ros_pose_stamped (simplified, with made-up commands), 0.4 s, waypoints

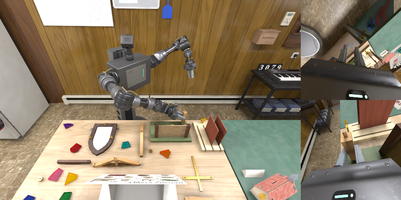R 627 42 114, 60 63 -50, 73 -69 1, 23. L 438 399 253, 40 -9 -91, 91 -10 41, 21. Base. Camera 993 -685 882, -56 56 -62, 70 72 1
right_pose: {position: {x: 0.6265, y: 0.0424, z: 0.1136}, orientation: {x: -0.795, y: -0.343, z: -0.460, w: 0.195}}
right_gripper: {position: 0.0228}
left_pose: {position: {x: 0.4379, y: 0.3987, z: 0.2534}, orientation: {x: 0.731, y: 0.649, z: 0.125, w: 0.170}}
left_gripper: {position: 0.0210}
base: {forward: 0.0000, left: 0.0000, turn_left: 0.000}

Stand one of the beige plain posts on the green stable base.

right_pose: {position: {x: 0.6259, y: 0.0419, z: 0.1062}, orientation: {x: -0.796, y: -0.344, z: -0.458, w: 0.194}}
right_gripper: {position: 0.0000}
left_pose: {position: {x: 0.4378, y: 0.3984, z: 0.2536}, orientation: {x: 0.731, y: 0.649, z: 0.125, w: 0.170}}
